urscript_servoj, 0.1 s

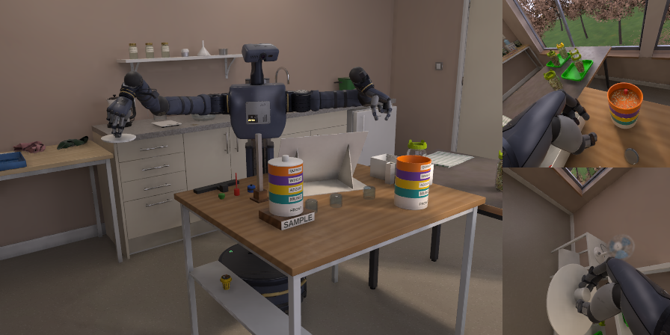R joints 95 49 -60 51 55 -80 -8, 678 -537 354, -2 -31 -95, 100 -4 0, 18, tips 15 28 124, 24 60 125, 6 61 125, -10 43 56, -22 42 51. L joints 84 92 -58 115 60 -102 99, 438 539 341, 34 -6 -94, -17 -99 0, 13, tips 15 -27 125, 15 -67 125, 6 -43 74, -10 -40 66, -21 -39 59. Torso joints 678. Base. Camera 2340 25 654, -96 -3 -26, -2 100 -4
servoj([1.6511, 0.8492, -1.0431, 0.8971, 0.9588, -1.3974, -0.1368]) # right
rq_move(208) # right
set_thumb([0.015, 0.028, 0.124]) # right
set_index([0.024, 0.060, 0.125]) # right
set_middle([0.006, 0.061, 0.125]) # right
set_ring([-0.010, 0.043, 0.056]) # right
set_little([-0.022, 0.042, 0.051]) # right
servoj([1.4729, 1.5994, -1.0042, 2.0014, 1.0507, -1.7862, 1.7263]) # left
rq_move(220) # left
set_thumb([0.015, -0.027, 0.125]) # left
set_index([0.015, -0.067, 0.125]) # left
set_middle([0.006, -0.043, 0.074]) # left
set_ring([-0.010, -0.040, 0.066]) # left
set_little([-0.021, -0.039, 0.059]) # left
set_torso([0.678])
set_base([0.000, 0.000, 0.0000])

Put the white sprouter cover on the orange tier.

servoj([1.6518, 0.8497, -1.0435, 0.9026, 0.9577, -1.4004, -0.1331]) # right
rq_move(247) # right
set_thumb([0.017, 0.044, 0.119]) # right
set_index([0.022, 0.051, 0.122]) # right
set_middle([0.006, 0.054, 0.122]) # right
set_ring([-0.010, 0.044, 0.055]) # right
set_little([-0.021, 0.041, 0.052]) # right
servoj([1.4719, 1.6030, -1.0054, 1.9978, 1.0518, -1.7802, 1.7231]) # left
set_index([0.015, -0.066, 0.125]) # left
set_ring([-0.010, -0.040, 0.065]) # left
set_base([-0.001, 0.000, 0.0245])
